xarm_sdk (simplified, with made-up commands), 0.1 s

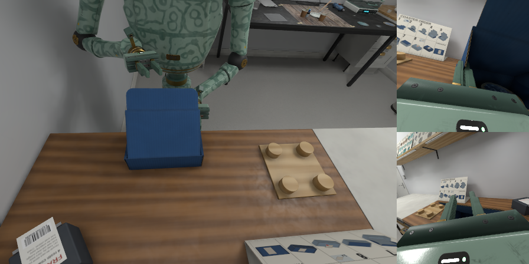R 389 -39 1065, 84 53 15, 52 -85 9, 31. L 463 113 903, 97 10 22, 10 -99 1, 2. Base. Camera 875 74 1395, -61 7 -79, 0 100 8
right.set_servo_cartesian([388.6, -39.4, 1064.6, 30.4, -80.0, -178.6])
right.set_gripper_position(239)
left.set_servo_cartesian([462.5, 112.6, 903.2, 3.5, -77.2, -177.7])
left.set_gripper_position(16)
base.move(0.0, 0.0, 0.0)

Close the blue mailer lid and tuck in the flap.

right.set_servo_cartesian([408.7, 1.6, 1097.4, 61.7, -67.7, -203.6])
right.set_gripper_position(348)
left.set_servo_cartesian([462.6, 113.0, 903.5, 5.3, -76.8, -179.5])
left.set_gripper_position(0)
base.move(-0.2, -0.1, 0.0)
